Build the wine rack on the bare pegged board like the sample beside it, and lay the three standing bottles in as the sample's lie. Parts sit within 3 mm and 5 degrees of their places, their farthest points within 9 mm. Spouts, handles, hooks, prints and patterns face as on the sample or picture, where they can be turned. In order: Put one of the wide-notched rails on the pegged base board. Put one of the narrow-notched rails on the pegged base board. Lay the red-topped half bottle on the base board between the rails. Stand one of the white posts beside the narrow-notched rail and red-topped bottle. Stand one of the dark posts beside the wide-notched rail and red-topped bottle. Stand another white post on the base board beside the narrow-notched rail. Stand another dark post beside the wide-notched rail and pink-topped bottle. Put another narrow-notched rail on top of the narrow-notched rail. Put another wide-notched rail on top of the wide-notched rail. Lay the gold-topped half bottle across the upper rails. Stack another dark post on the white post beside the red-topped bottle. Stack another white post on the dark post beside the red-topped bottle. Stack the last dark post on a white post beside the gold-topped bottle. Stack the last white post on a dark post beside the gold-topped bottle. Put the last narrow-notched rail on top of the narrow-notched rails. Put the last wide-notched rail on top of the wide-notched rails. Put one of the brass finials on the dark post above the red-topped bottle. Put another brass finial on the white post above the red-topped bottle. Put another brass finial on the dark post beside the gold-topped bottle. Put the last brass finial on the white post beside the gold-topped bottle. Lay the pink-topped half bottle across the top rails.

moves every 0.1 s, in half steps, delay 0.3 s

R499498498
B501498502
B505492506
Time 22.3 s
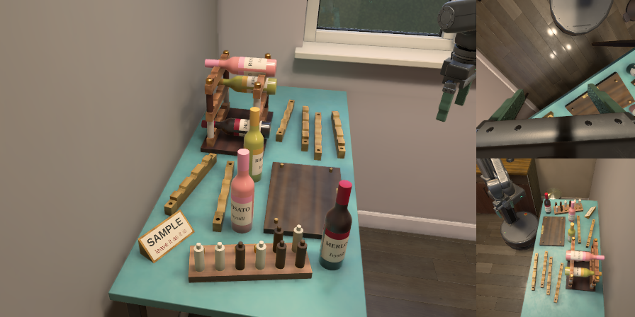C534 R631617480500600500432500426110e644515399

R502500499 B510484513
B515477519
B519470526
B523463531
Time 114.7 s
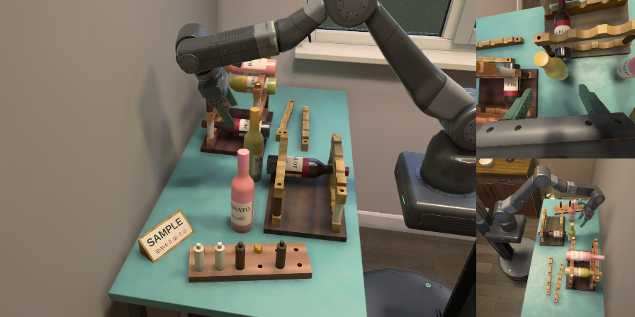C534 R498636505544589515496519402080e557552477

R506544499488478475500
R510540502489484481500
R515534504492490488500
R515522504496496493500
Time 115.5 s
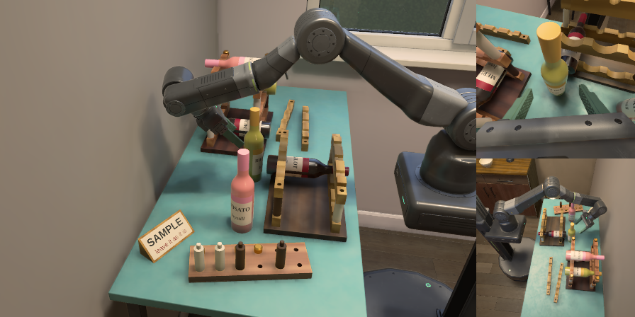C534 R501653505565574517526499403080e545571477

R514512502
R529526506
R537536508500498500500
R536538509
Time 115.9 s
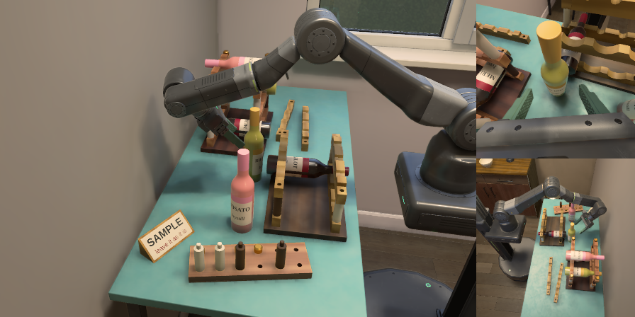C534 R501653505565574517526500403080e545570477

R536540509
R537538511
R533534508
R528526507
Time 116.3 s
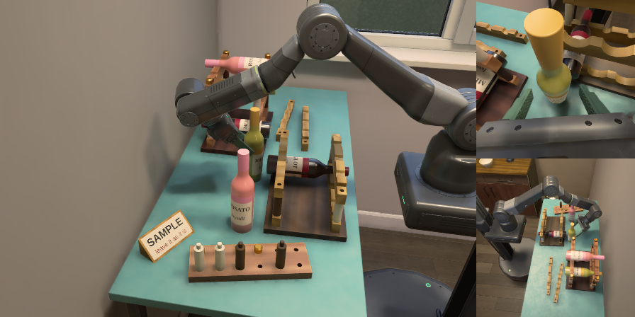C534 R509662507565574518527500404080e546568478

R517514503
R507504501
hold
R500498500500500500460
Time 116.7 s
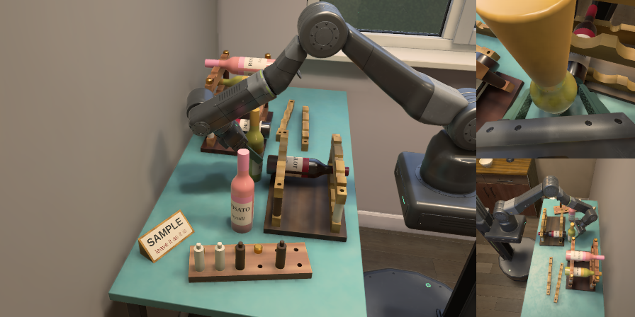C534 R515669509565574518527500404080e547567479

R501498502500500500460
R503498501500500500460
hold
R502498499500500500460
R502500499500500500460
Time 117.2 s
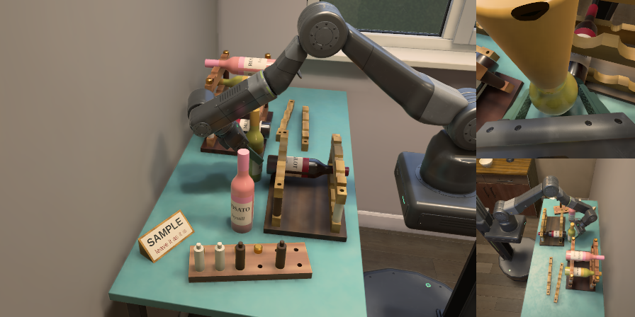C534 R515669509565574518527500404080e547567479

R502500499500500500490
R502500499500500500490
R502500499500500500490
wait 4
R499486498498500505500
R499472498492502511500
R498464496485502519500
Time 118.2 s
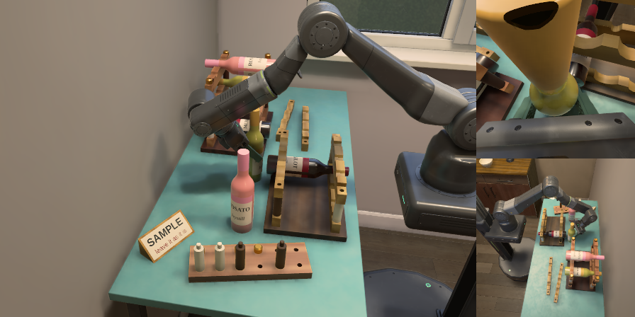C534 R515669509565574518527500404058e547567479

R496464495479502526500
R494464496479504530500
R494464496480504532500
R495466494480504532500
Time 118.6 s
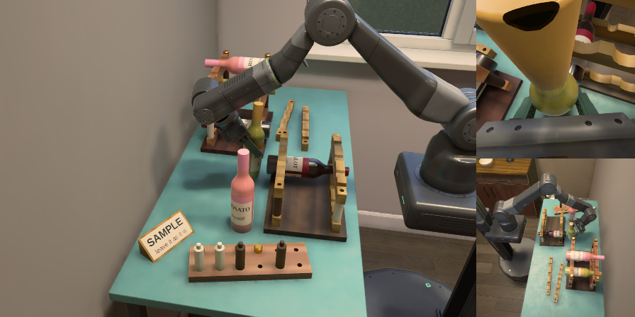C534 R514664508557582511526494404058e550561481

R495466494480504532500
R495466494483506533500
R496466491485506534500
R499466489485506534500
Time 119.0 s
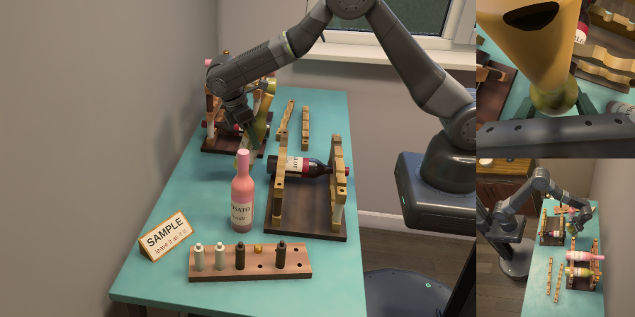C534 R513658507536593495526485405058e560548484

R500466487485506534500
R502468486486508536500
R503468483489508537500
R506470481491508536500
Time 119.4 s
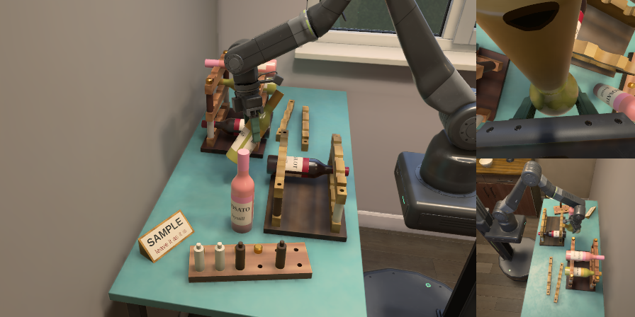C534 R512652505511598483526481405058e572537487

R509470478492510535500
R514474473495510536500
R517476467495510536500
R523478460500512536500
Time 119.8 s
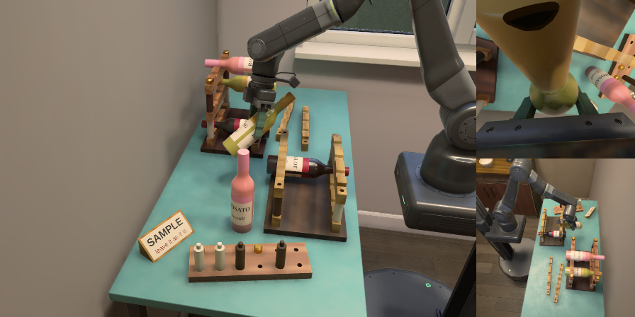C534 R512647501483595475526480405058e584528487

R527480456503514534500
R533480453508514534500
R535482452511514532500
R536482451515514531500
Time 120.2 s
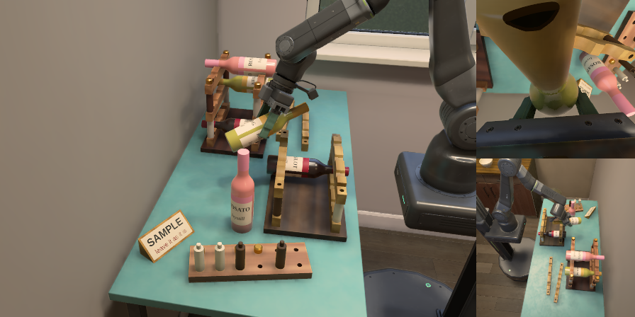C534 R516643494456587477522485403058e596521484

R538482450518514527500
R534482457518512523500
R530484465517508516500e531492487
R526488472517506512500e524494490
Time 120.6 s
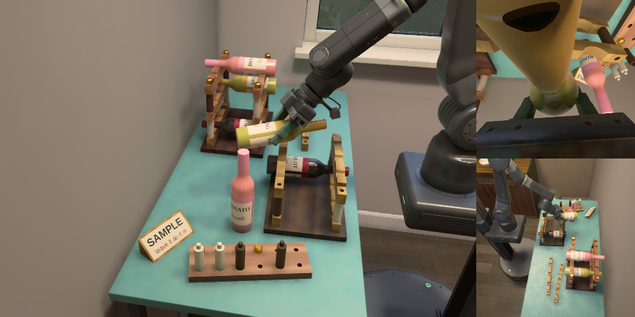C534 R523640483435575491513499401058e608516477

R529486468520508510500
R536484456528510511500
R542484453533512508500
R541490456534512506500
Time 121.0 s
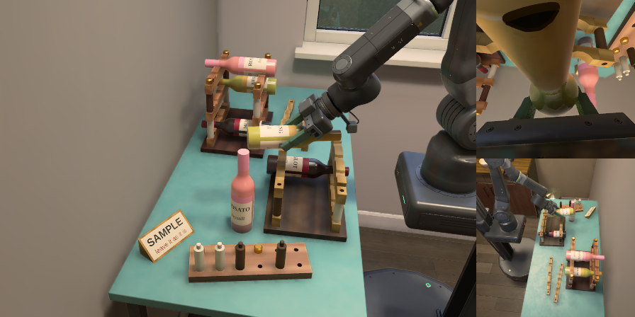C534 R529637476426568505505513401058e615514472

R532502469533514499500
R518516487530516492500
R508530498522514491500
R504538503512508497500
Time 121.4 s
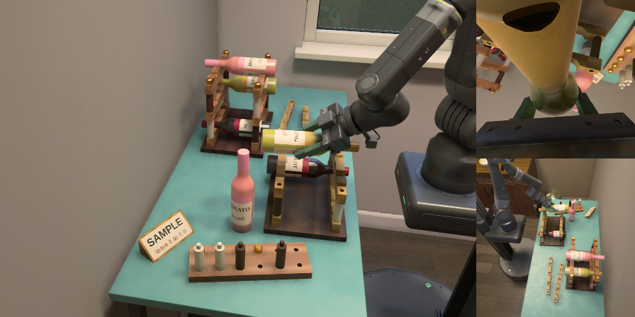C534 R538635466425560528495537407058e618513465

R503530501
R503512501
hold
hold
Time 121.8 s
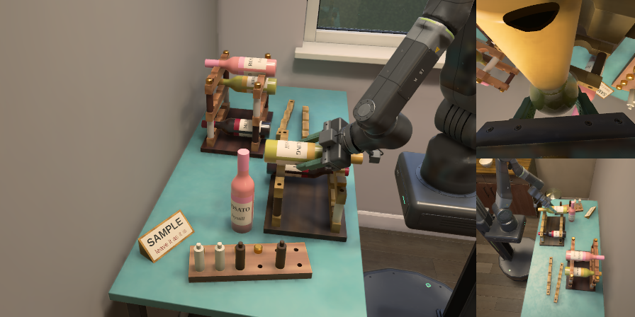C534 R539643465431558542489550414058e607518456

R502514504503502501500
R502530504504502500500
R503532501
R504522500
